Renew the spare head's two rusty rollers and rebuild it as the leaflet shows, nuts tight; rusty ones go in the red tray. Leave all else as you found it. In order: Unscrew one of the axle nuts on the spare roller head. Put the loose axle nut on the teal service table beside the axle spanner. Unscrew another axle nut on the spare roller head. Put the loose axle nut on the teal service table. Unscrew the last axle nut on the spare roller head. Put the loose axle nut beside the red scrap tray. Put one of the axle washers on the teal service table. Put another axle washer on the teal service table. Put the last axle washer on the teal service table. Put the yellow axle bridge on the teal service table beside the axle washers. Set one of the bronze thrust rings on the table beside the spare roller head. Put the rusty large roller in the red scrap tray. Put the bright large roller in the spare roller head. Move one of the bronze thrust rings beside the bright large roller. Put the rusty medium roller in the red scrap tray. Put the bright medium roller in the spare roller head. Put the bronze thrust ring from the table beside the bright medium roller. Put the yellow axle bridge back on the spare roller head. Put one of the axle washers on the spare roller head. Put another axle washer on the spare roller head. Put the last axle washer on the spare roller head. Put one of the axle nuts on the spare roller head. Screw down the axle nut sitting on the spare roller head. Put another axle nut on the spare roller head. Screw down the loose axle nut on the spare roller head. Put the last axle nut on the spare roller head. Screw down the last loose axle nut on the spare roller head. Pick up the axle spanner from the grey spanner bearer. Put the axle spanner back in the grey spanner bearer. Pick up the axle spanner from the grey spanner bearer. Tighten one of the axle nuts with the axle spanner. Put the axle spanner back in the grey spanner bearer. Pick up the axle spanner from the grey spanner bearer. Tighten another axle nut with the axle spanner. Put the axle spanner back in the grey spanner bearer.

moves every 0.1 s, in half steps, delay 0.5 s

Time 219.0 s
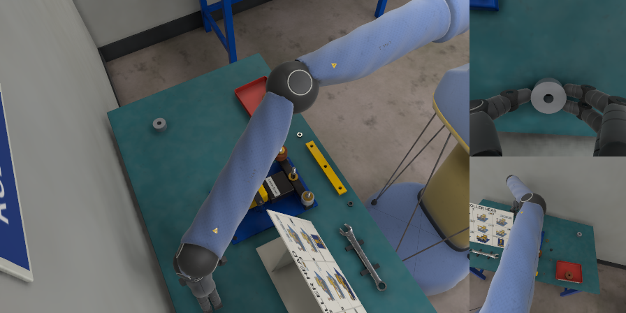C559 R453793316500600500540500408050t500462662i515534660m485535660e520673398

Ri500491497
Rt500513493i500489497m500488496
R502498498
hold
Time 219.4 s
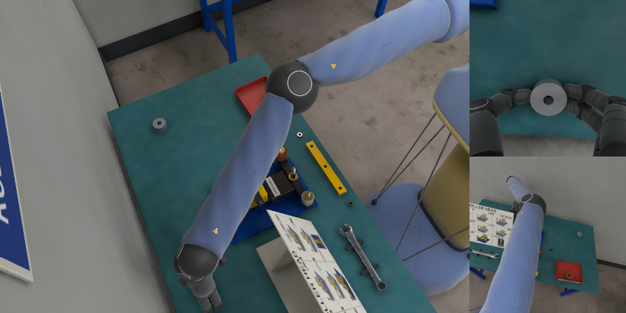C559 R453794316500600500540500408048t500464662i515533660m485534661e520673398

Ri500490497
R504494499
hold
hold
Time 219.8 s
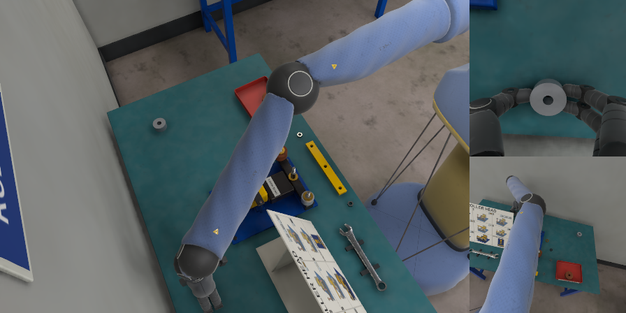C559 R453794316500600500540500408046t500464662i515532660m485533660e520673397

R504484501
R504470501e506488491
R504454503e503476494
R505442505e498470500
R505416509
